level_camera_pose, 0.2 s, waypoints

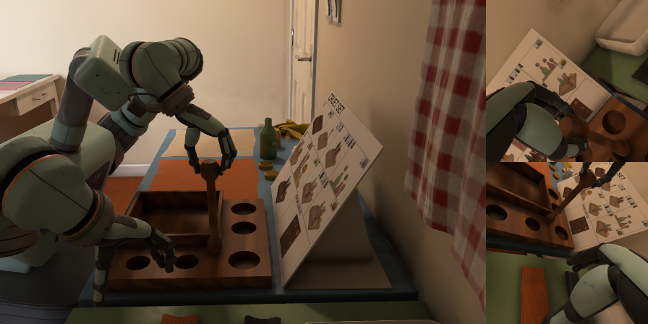R -151 342 450, 0 100 -1, 69 0 72, 81, tips 13 -10 103, 18 89 104, 3 90 105. L -64 279 675, 0 100 0, -99 0 11, 27, tips 13 -18 104, 18 -58 105, 3 -58 105. Base. Camera 482, -1 37 93, 100 2 0
R462585363500600499569500572081t500500500i500500500m500500500 L484570419500600500401500511027t500500500i500500500m500500500 B500500500

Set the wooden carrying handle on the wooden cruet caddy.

L484570419500600500400500500012t501481495i499514496m500507498
